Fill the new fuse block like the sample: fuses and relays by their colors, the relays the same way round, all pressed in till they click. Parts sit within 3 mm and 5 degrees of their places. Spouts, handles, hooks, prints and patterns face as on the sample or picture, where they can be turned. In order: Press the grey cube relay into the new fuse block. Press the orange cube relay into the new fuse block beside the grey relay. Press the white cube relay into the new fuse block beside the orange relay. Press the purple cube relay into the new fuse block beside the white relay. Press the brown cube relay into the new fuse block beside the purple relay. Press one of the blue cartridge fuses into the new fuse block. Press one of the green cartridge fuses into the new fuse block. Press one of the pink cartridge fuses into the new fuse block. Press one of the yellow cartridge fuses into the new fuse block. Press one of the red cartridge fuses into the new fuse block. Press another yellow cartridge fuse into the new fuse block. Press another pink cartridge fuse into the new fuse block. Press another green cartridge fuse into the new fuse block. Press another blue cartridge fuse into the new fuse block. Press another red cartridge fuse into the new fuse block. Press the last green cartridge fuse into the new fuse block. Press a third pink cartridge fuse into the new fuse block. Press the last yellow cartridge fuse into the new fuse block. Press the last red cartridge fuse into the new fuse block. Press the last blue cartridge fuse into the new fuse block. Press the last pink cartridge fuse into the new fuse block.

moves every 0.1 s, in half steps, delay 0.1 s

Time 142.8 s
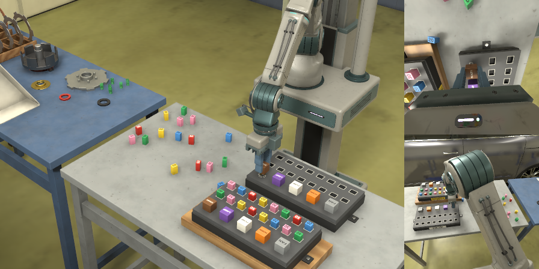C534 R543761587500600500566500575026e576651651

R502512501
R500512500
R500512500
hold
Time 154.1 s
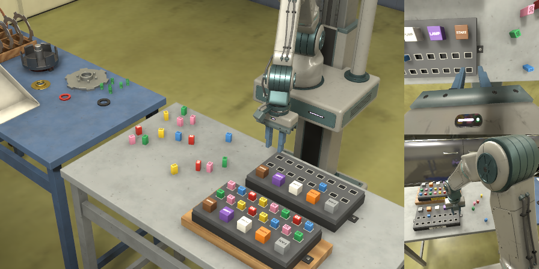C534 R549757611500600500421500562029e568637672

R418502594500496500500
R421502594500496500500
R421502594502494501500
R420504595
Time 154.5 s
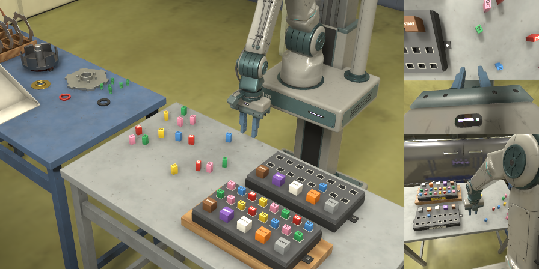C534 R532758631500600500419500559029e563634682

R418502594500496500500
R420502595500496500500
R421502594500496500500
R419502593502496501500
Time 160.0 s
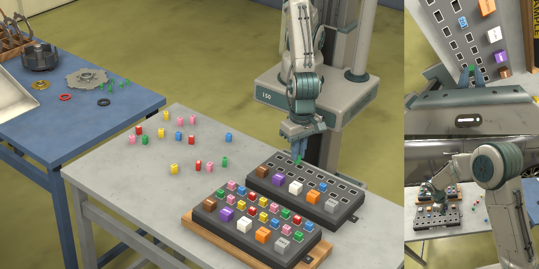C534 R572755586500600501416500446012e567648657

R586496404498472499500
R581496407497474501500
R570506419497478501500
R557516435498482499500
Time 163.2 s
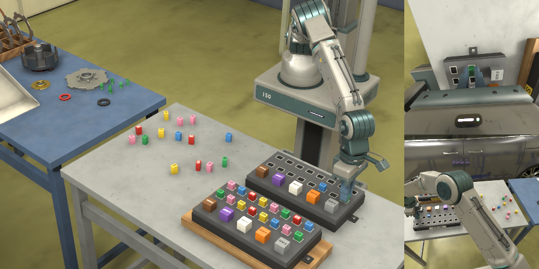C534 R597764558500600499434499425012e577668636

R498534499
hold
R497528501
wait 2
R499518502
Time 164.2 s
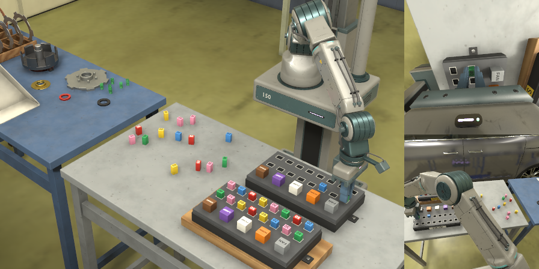C534 R597765558500600500434500425012e577669636

hold
R499496502500500500510
hold
hold
R500500500
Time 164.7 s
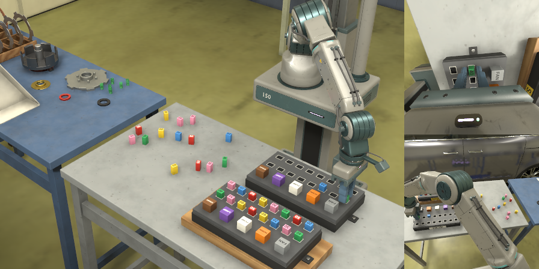C534 R597765559500600500433500425022e577668636

hold
hold
hold
R500484500
R497468505
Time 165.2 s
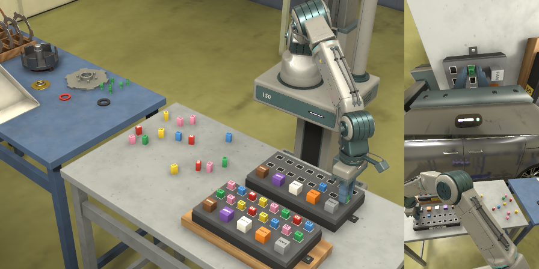C534 R597765559500600500434500425022e577668636

R475456526500508500500
R452460552500516500507
R429474575500522500500
R420492588500524500500
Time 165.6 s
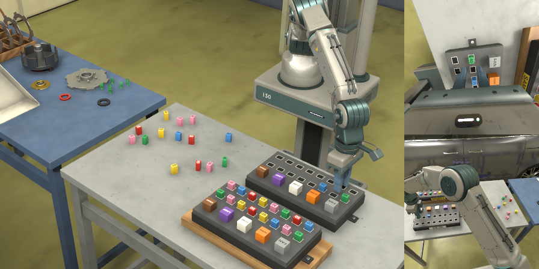C534 R590757566500600499428500431029e572657645

R415502592502526501500
R415502592502528501500
R415502592500530500500
R414502594501530498500
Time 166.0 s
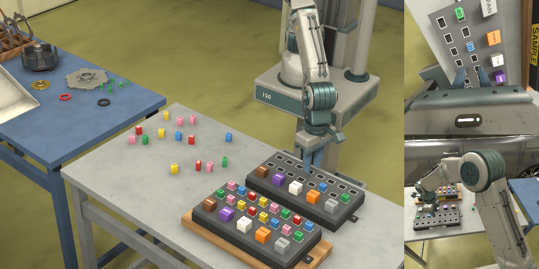C534 R572757585500600499416499446029e566646660

R414504594503532499500
R415504592502532501500
R416502590500532500500
R415502592500532500500
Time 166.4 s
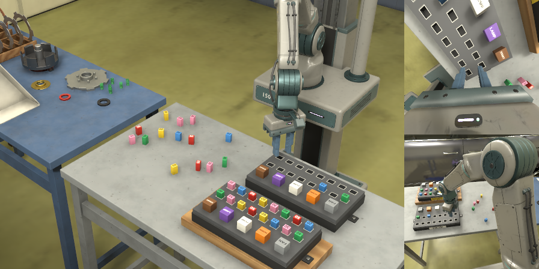C534 R551757608500600499404500471029e562639672

R415504592502532501500
R415504592502532501500
R415502592500532500500
R415502592501532498500
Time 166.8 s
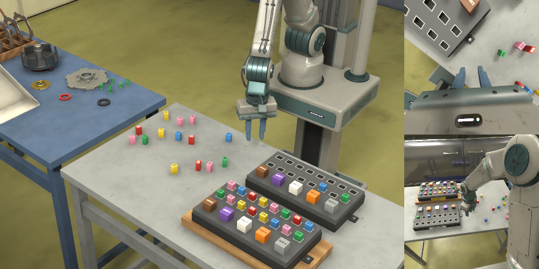C534 R535758625500600500400500491029e559635683

R415502592500532500500
R415504592502530501500
R415502592502530501500
R416502590500528500500
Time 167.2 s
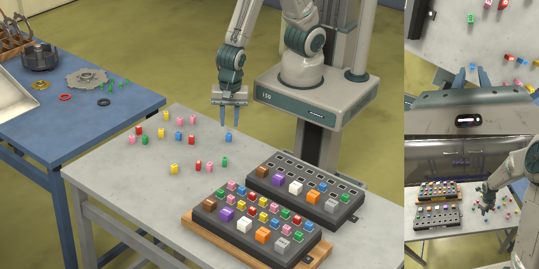C534 R517759645500600500401500514029e555634691

R415504592500528500500
R416506590500526500500
R428512577502522501500
R444522561502516501500
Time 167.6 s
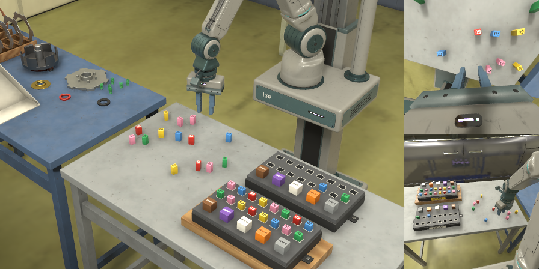C534 R499759664500600499406500534029e548635697

R466530535500510500500
R484532516500506500500
R498524503
R501512498
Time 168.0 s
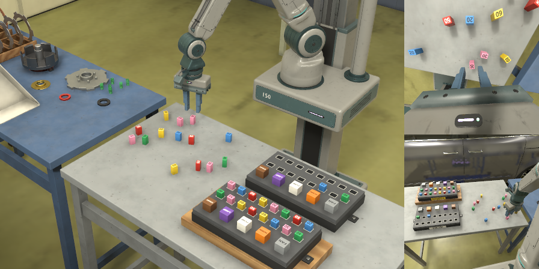C534 R493766671500600500408500540029e542639697

R500504500
hold
hold
hold
R500514500500502500500
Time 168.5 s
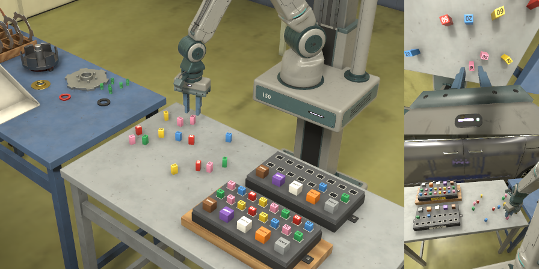C534 R493767671500600500408500540029e542639697

R499528502
R499532502500502500500
R499524502
R500512500
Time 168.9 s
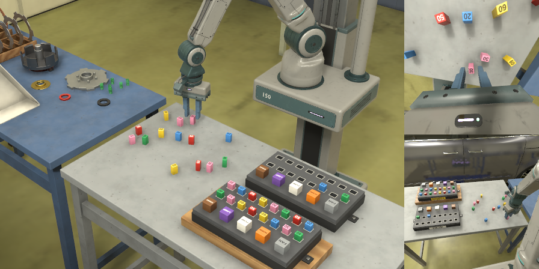C534 R493772671500600500409500541029e538642695

hold
hold
R500500500500500500471
R500500500
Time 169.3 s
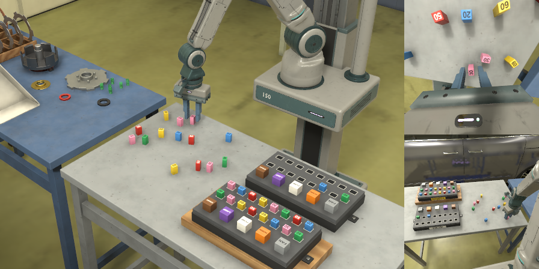C534 R493773671500600500409500541017e538642695

hold
hold
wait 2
R500484500
R505468496500502500500
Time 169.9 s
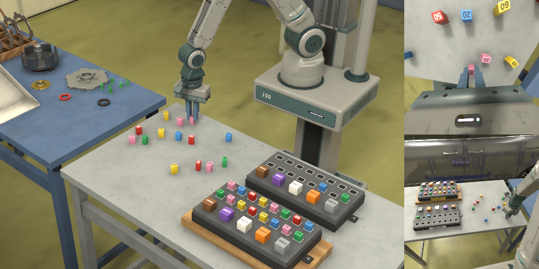C534 R493771671500600500409500542012e538641695

R525454474500512500500
R549454446500526500500
R570466422500536500500
R583480411501540498500
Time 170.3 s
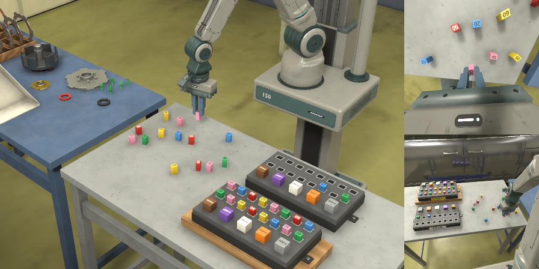C534 R502763661500600500417500556012e549636692

R587490405501544498500
R587490402500546500500
R587490405498550499500
R587490405498552499500
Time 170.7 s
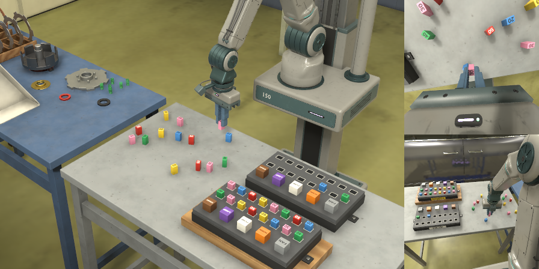C534 R523760638500600500445500583012e560635682

R587492405500552500500
R587492405500552500500e540508460
R587490405498554499500
R586490406498554499500
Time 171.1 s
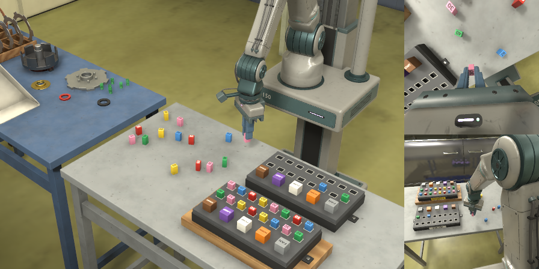C534 R542758618500600500480500598012e569636673

R587490405500554500500
R586492404500552500500
R586490404498552499500
R587490405498552499500
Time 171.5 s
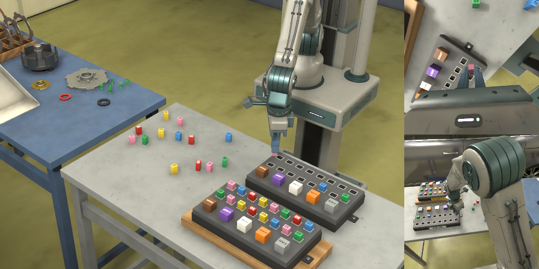C534 R558757599500600500514500599012e580641663

R587490405500550500500
R587492405500548500500
R587492405498546499500
R583494407498544499500
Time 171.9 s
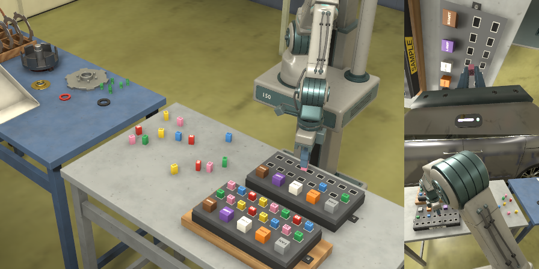C534 R577755579500600500548500588012e591649652

R573502419500536500500
R559514436500528500500
R534524461498518499500
R515530481498508499500
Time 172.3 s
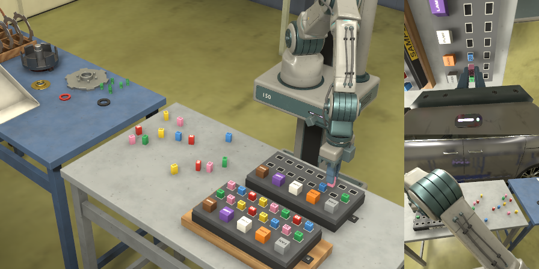C534 R590757565500600500565500576012e598658643

R503524495
R500512500
R499504502
hold
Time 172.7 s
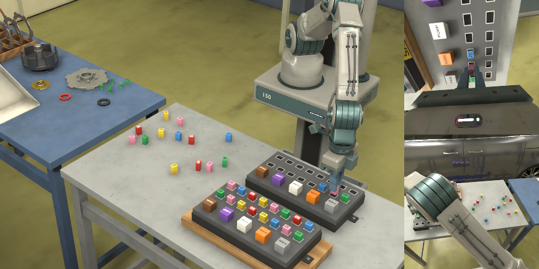C534 R590760564500600500566500575012e599660642

R499500502500502500500
hold
R500500500500500500500
hold
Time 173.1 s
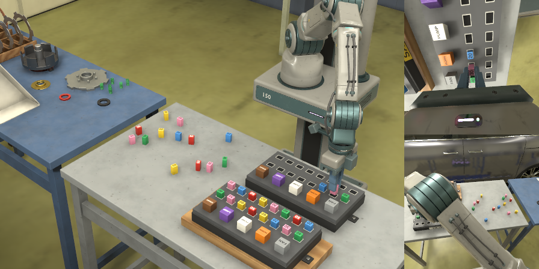C534 R590760564500600500567500575012e599660642

R500504500
R499506502
R501512503
R499516502
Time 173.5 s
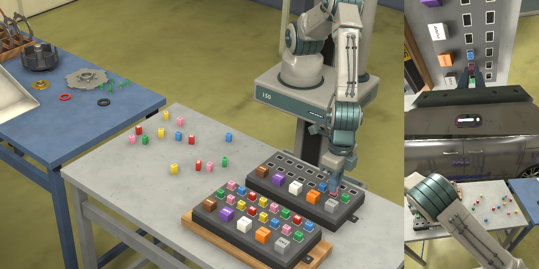C534 R590762565500600500566500575012e599661641

R500524500
R499532502502502501500
R499534502
R499534502502500501500
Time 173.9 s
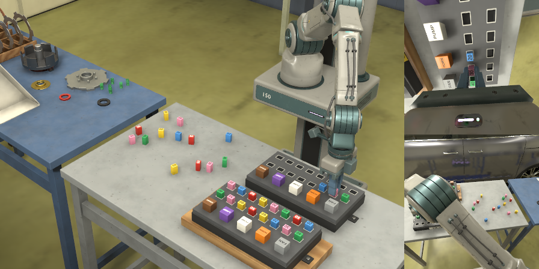C534 R590765564500600500567501574012e599662640

R499530502
hold
hold
R499518502
R499510502
